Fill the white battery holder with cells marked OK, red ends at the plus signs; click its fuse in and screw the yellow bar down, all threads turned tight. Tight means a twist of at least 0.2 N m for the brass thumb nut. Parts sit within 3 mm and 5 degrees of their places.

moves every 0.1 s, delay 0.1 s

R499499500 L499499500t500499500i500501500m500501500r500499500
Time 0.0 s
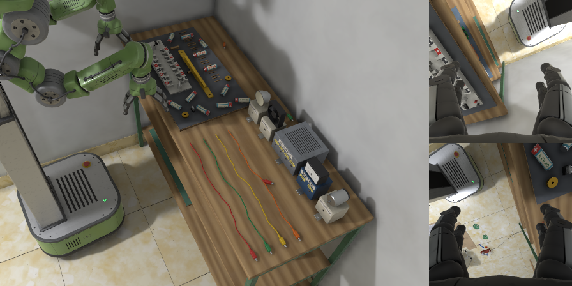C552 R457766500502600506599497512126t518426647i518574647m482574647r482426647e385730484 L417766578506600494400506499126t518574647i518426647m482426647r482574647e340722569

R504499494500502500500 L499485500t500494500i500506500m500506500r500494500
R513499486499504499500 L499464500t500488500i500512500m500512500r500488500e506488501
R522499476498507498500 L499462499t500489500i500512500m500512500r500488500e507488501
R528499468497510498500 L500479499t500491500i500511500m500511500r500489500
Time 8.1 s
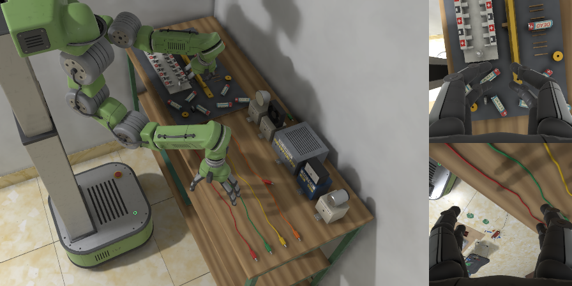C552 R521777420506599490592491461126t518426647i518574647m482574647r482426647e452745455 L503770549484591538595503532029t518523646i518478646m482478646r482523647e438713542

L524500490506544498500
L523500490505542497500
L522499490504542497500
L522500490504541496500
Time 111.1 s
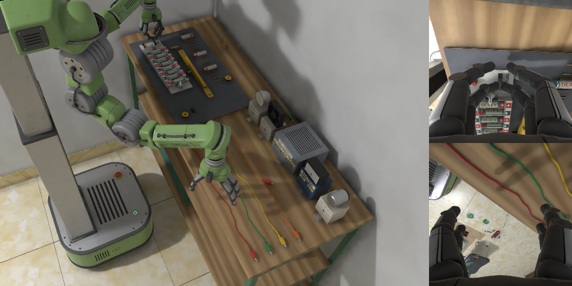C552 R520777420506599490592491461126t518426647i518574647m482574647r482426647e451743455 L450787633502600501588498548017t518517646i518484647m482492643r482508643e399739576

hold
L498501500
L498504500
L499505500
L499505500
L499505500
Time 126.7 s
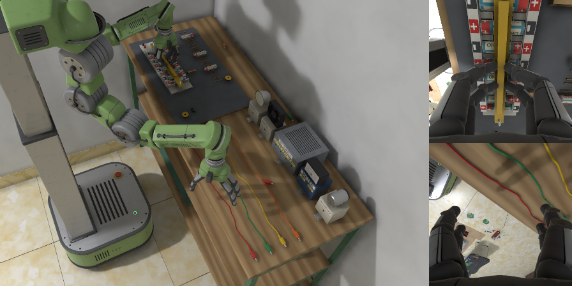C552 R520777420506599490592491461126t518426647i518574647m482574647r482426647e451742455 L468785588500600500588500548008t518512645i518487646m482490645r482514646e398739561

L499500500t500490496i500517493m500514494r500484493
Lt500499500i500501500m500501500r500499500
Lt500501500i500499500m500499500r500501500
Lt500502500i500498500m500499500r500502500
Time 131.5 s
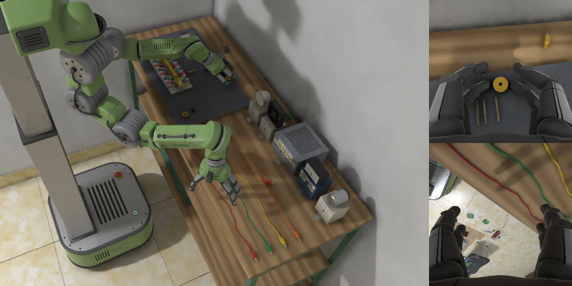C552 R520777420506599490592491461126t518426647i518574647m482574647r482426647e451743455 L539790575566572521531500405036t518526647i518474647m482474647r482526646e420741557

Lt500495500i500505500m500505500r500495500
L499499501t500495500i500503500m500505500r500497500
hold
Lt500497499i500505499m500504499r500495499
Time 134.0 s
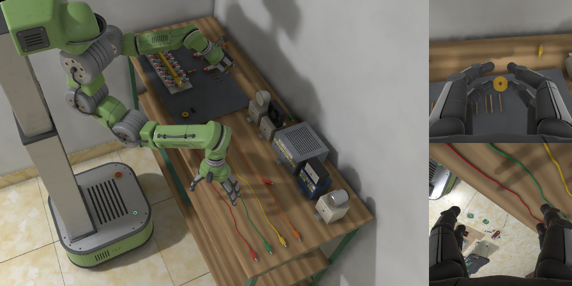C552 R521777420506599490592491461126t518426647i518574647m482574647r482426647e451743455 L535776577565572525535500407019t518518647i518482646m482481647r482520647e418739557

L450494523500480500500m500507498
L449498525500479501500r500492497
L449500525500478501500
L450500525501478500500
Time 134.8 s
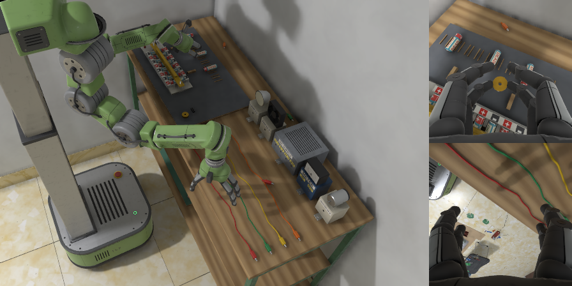C552 R520777420506599490592491461126t518426647i518574647m482574647r482426647e451743455 L495774598542572555580500440020t518518647i518482646m482480647r482519646e394743556

L448500525501478500500m500509497
L449500525501479500500r500492498
L449500524500479501500m500510497e483496498
L449500525500478501500e485495498
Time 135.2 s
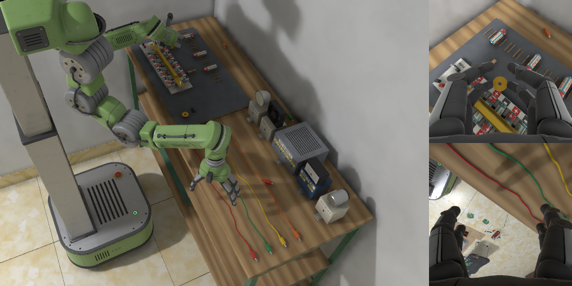C552 R520777420506599490592491461126t518426647i518574647m482574647r482426647e451743455 L477774608526572564593499462020t518518647i518482646m482480647r482519646e385743555

Re500500500 L449501525500478501500m500510497r500491498e486495497
L455505521500481501500
L467507515500486500500m500510497
L481508509501492500500r500490497
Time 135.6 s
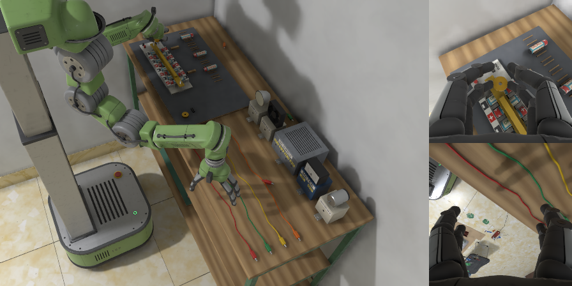C552 R520777420506599490592491461126t518426647i518574647m482574647r482426647e451743455 L457774618507573568599500490020t518518647i518482646m482481647r482519647e379741554

L491504504
L497501501
Lr500490496
Lr500489496
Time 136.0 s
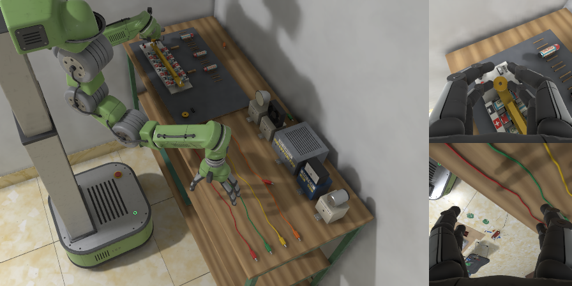C552 R520777420506599490592491461126t518426647i518574647m482574647r482426647e451743455 L452776621502572569600500497020t518518647i518482646m482481647r482519647e378742554

Lm500511496
hold
L498502500
L498505500
L499507501r500489496
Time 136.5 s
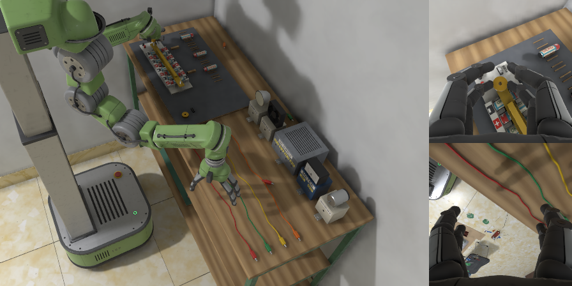C552 R520777420506599490592491461126t518426647i518574647m482574647r482426647e451743455 L452777621502572569600500497020t518518647i518482646m482481647r482519647e378742554

L499508501
L499508500
L498506500500500500500m500512496
L498504500
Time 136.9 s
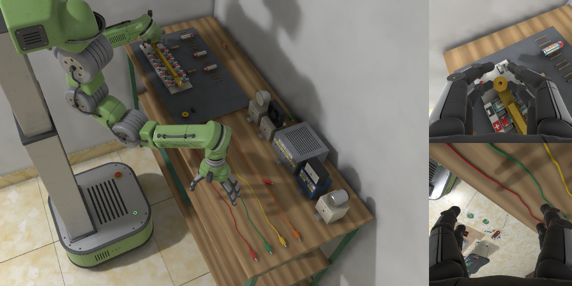C552 R520777420506599490592491461126t518426647i518574647m482574647r482426647e451743455 L452780621502572569600500497020t518518647i518482646m482481647r482519647e378743554

Lr500488496
hold
Lm500512496
hold
Lt500506500i500494500m500505496r500494496
Lt500507500i500493500m500504496r500495496
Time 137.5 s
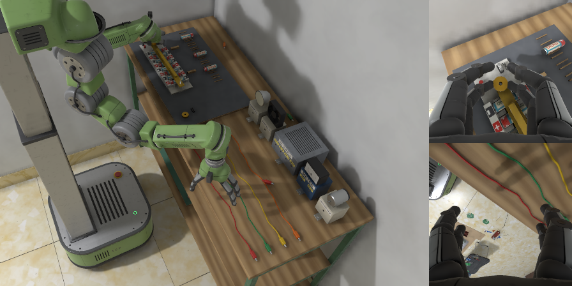C552 R520777420506599490592491461126t518426647i518574647m482574647r482426647e451743455 L452781621502572569600500497020t518518647i518482646m482482647r482519647e378743554

Lm500502497r500496497
Lm500501498r500497498
L499499500m500500499
Lr500498499
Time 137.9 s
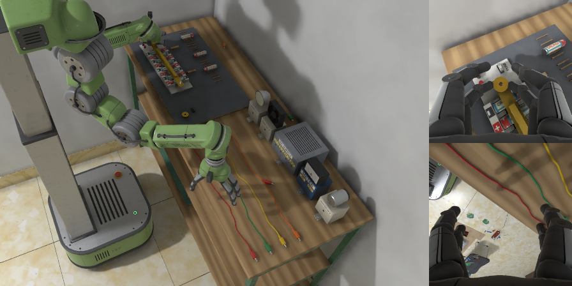C552 R520777420506599490592491461126t518426647i518574647m482574647r482426647e451743455 L452781621502572569600500497033t518525647i518476646m482480644r482520645e377743554

Lm500499501r500499500
Lm500498501
L499498500r500500501
L499495500m500497501r500501500
L499490500499499500500m500497501r500501500
L500485500497496500500m500497501r500502500
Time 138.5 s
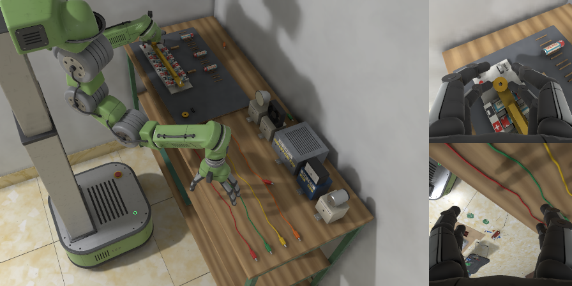C552 R520777420506599490592491461126t518426647i518574647m482574647r482426647e451743455 L452780621502572569600500497033t518525647i518476646m482478645r482521646e378743554

L501486500491489499500m500498501r500503501
L503492500484481498500
L505498500479475496500
L505502499477472494500
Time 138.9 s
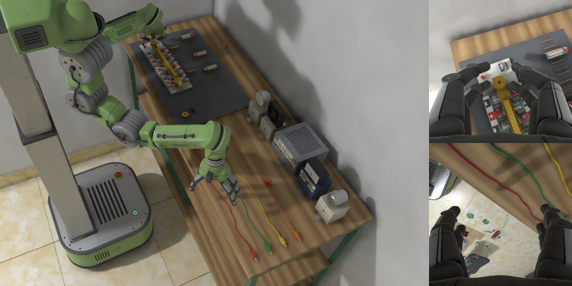C552 R520777420506599490592491461126t518426647i518574647m482574647r482426647e451743455 L453776620491582556599500516033t518525647i518476646m482475646r482524646e386740557

L503502498476471491500
L501503497476471488500
L501503496477470485500
L501504494479469483500
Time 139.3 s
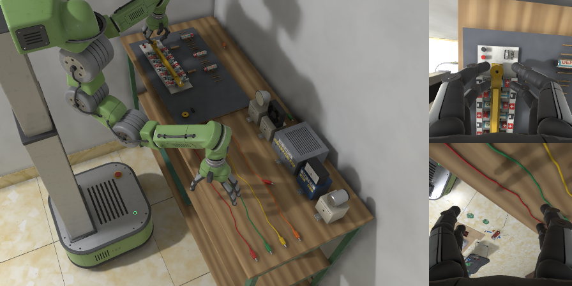C552 R521777420506599490592491461126t518426647i518574647m482574647r482426647e451743455 L454778618487597520584500555033t518525647i518476646m482475646r482524646e398734565

L500503495484475485500
L500501497492487492500
hold
hold
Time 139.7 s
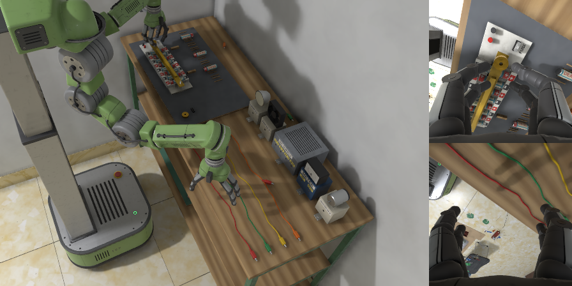C552 R520777420506599490592491461126t518426647i518574647m482574647r482426647e451743455 L455779616500600499565501576033t518525647i518476646m482475646r482524646e398736569

L499500500
hold
L498500501500496500500t500497500i500502500m500502500r500498500
L500500503500477500500t500492500i500507500m500508500r500492500
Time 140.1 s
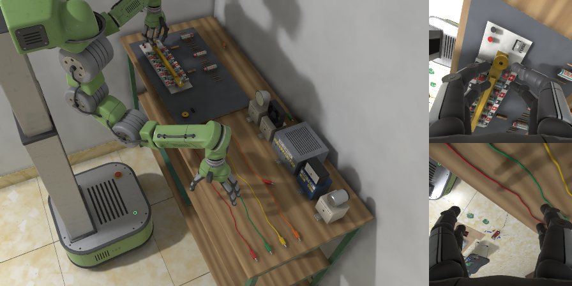C552 R520777420506599490592491461126t518426647i518574647m482574647r482426647e451743455 L455779616500600500565501576033t518525647i518476646m482475646r482524646e398736569

L502501506500456500500t500488500i500511500m500512500r500489500
L501501509500444500500t500490500i500511500m500511500r500489500e505507506
L500501509500441500500t500495498i500507498m500507498r500493498e504505506
L498500509500441500500t500484493i500523490m500524489r500476489e502502505
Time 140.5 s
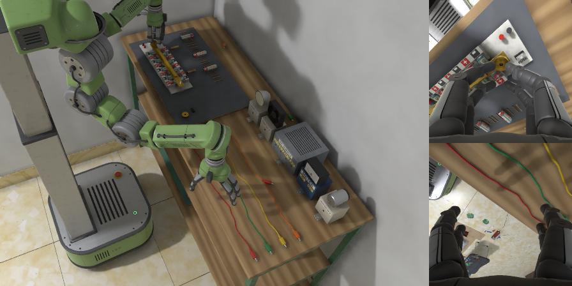C552 R520777420506599490592491461126t518426647i518574647m482574647r482426647e451743455 L456780619500600499508501600012t518513647i518486646m482486647r482514646e399739571

L496500509501441500500t500499500i500502500m500502500r500499500e501502504
L494500508501441500500t500492497i500511495m500512495r500488495e500501503
L492501506500441500500t500505503i500494504m500495503r500506503e498501502
L491500505500441499500e497500501
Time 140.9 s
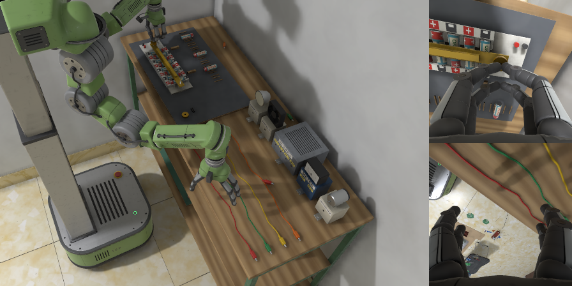C552 R520777420506599490592491461126t518426647i518574647m482574647r482426647e451744455 L455780622500600500431500573000t518507644i518494643m482494644r482506644e400739573

L491500504500441500500r500505503e496501500
L491499502500441500500e496501499
L490500500500441500500e495501497
L490500498500441500500e494501496
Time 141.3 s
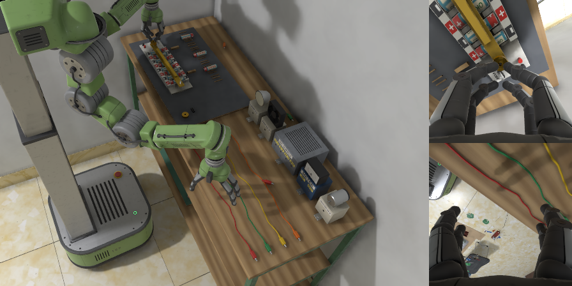C552 R520777420506599490592491461126t518426647i518574647m482574647r482426647e451744455 L452780623500600500400500498007t518512647i518489647m482489646r482512647e398740573

L491500496500441500500e494501495
L492499495500441500500e495501495
L493500493500441500500e495502494
L495501492500441500500e496504495
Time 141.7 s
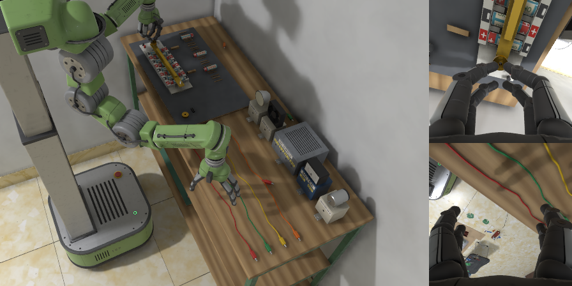C552 R520777420506599490592491461126t518426647i518574647m482574647r482426647e451743455 L449780622500600500427500432007t518512647i518489647m482489646r482512647e396740571

L496503492500444500500
L497506495500464500500
L499509499500490500500
L500509503500522500500t500499500
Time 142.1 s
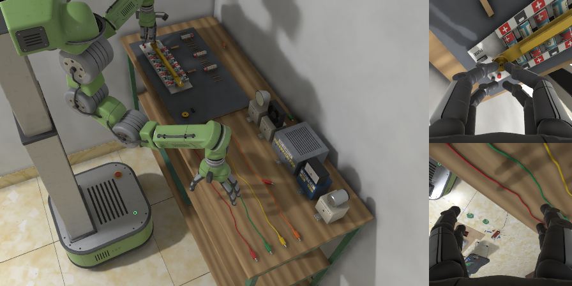C552 R520777420506599490592491461126t518426647i518574647m482574647r482426647e451744455 L447781619500600501492501400007t518513647i518490646m482489646r482512647e394743569

L501509506499548501500
L503508508499561501500t500498500
L505509508499565502500i500499502
L506509506500565501500
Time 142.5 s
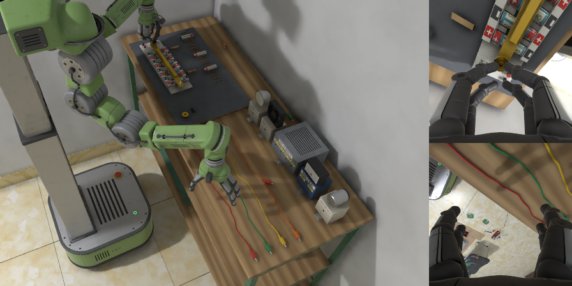C552 R520777420506599490592491461126t518426647i518574647m482574647r482426647e452744455 L449781622501600501433501425007t518512647i518489645m482489646r482512647e395741570

L507509504500565501500i500498502
Re500501500 L507509501500564501500e503489501
Re500502500 L508509499501565501500t500497499i500498502e503488500
L508509497501565501500
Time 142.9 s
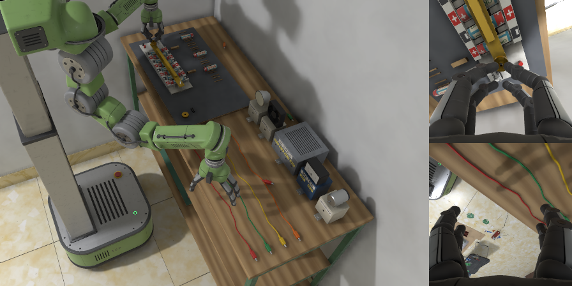C552 R520777420506599490592491461126t518426647i518574647m482574647r482426647e452744455 L452781624501600500400501505007t519512647i518489646m482489646r482512647e397736572

L507509495501565501500i500498503
L505509493500565501500i500497503
L503509492500565501500
L501509491500565500500e498502495
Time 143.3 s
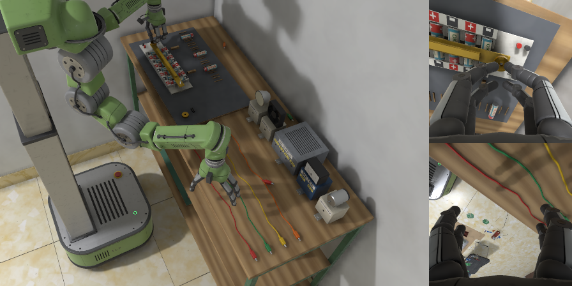C552 R520777420506599490592491461126t518426647i518574647m482574647r482426647e452744455 L456781621501600500442501582007t519513647i518489646m482489646r482512647e399732572

L499509491500565500500t499496499e497507494
L497509491500565500500i500496503e495508493
L495509491500565500500e494507492
L493509492500565500500i500496504e492506492
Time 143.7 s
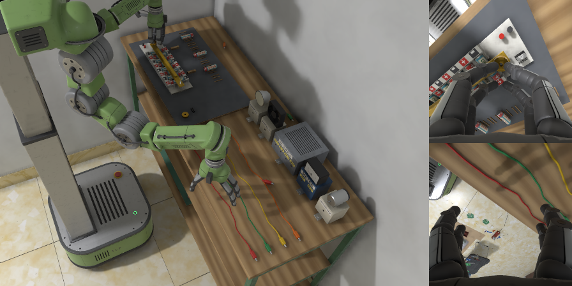C552 R520777420506599490592491461126t518426647i518574647m482574647r482426647e452744455 L456781618500600500528500596007t518512647i518489646m482489646r482512647e398732570

L491509493500565500500e491507492
L490509494499565500500e491508492
L489509496499565500500t500496498e491509493
L488510499499565500500e491506494
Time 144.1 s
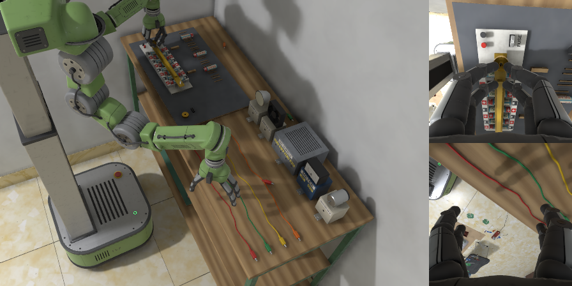C552 R520777420506599490592491461126t518426647i518574647m482574647r482426647e452744455 L454781615499600501588500548007t518512647i518489646m482489646r482512647e396733568

L488510501499565500500t501496498i500495503e492505495
L488510503499565500500t501495498e493505497
L489510505498565500500e495504498
L491509507498565501500e497502500
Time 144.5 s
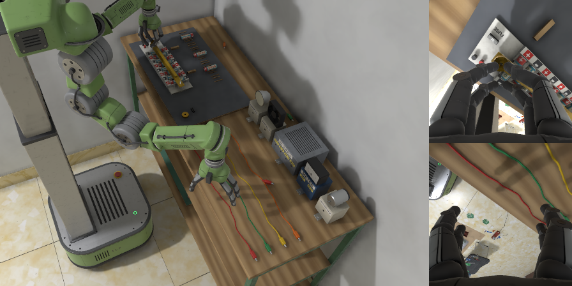C552 R520777420506599490592491461126t518426647i518574647m482574647r482426647e452745455 L450781615500600502587501451007t519512647i518489646m482489646r482512647e393734566

L493509508499561501500e499501501
L495509506499540501500e499501501
L497509503498517501500t500495498i500494504
L499509501498504501500
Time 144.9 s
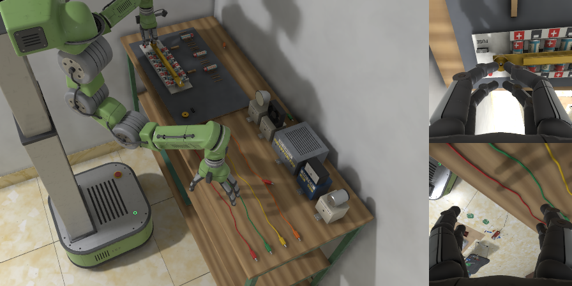C552 R520777420506599490592491461126t518426647i518574647m482574647r482426647e452744455 L448781617501600502540502408007t519512647i518489646m482489646r482512647e392734566

L499509501
hold
L499508501
L499503501i500493504
L499498500498497501500
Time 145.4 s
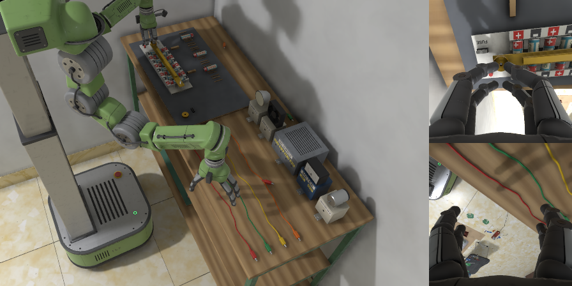C552 R520777420506599490592491461126t518426647i518574647m482574647r482426647e452744455 L448781617501600502537501407007t519512647i518489646m482489646r482512647e392733566

L501498498499476501500
L503499495500454500500t500502501i500493502
L505500494500441500500t500504502i500495501
Re498494501 L506499494500438500500i500503498
